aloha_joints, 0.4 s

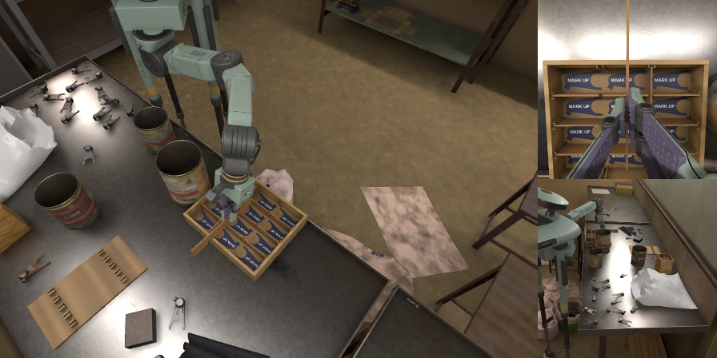R joints -55 106 87 52 70 92 43, 847 267 110, 18 -17 -97, -68 -74 0, 2. Torso joints 609. Base. Camera 1240 362 840, -57 1 -82, 3 100 -1
[-0.961, 1.844, 1.515, 0.906, 1.215, 1.602, 0.750, 0.02, 0.609, 0.000, 0.000, 0.000]

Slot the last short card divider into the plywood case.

[-1.003, 1.812, 1.521, 0.774, 1.231, 1.622, 0.919, 0.00, 0.609, 0.000, 0.000, 0.000]
